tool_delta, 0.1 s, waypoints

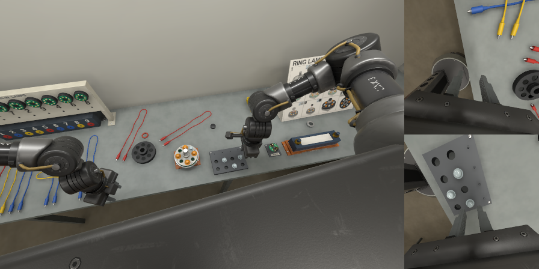R 184 688 304, 0 100 0, -7 0 100, 26. L -333 671 132, 0 100 0, 20 0 98, 38. Base. Head -15 60. Camera 1544, 0 87 50, 100 0 0

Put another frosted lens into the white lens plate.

R499498521500500500500 L500500500500500500500 B500500500 E502500
